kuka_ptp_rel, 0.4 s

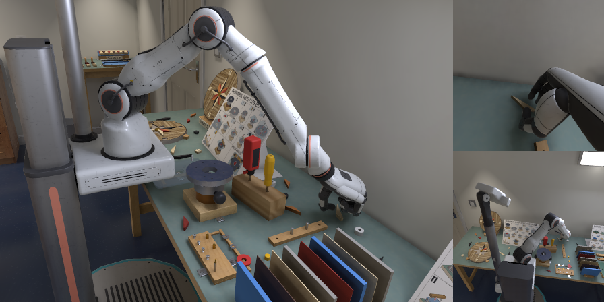R joints 45 46 96 86 24 -104, 634 -405 842, 17 15 -98, 89 -46 8, 12, tips 24 42 155, 25 91 156, 9 61 105, -14 57 94, -30 55 84. Torso joints 574. Base. Camera -112 -1015 1434, 43 80 -41, 89 -45 4

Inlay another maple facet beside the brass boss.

PTP_REL {A1 0.17, A2 2.04, A3 -1.49, A4 -0.24, A5 0.66, A6 -1.06}
GRIP(10.5)
SET_middle({middle_x 0.0, middle_y -0.1, middle_z -2.5})
SET_ring({ring_x -0.4, ring_y -0.1, ring_z -1.4})
